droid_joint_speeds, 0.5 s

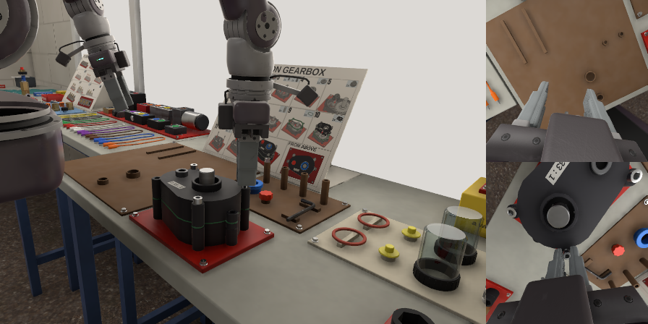R joints 9 14 32 110 1 24 -152, 375 -238 983, 0 1 -100, 61 79 0, 12. L joints 9 -7 38 118 35 22 -77, 375 192 1047, 24 -17 -95, -59 -80 -1, 57. Torso joints 777. Base. Camera 13 -607 1168, 66 69 -30, 73 -69 3

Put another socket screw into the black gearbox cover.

[0.00, 0.01, 0.00, 0.00, 0.01, -0.01, 2.12, 1.00, 0.00, 0.00, 0.00, 0.00, 0.00, 0.00, 0.00, 0.40, 0.000, 0.000, 0.000, 0.000]
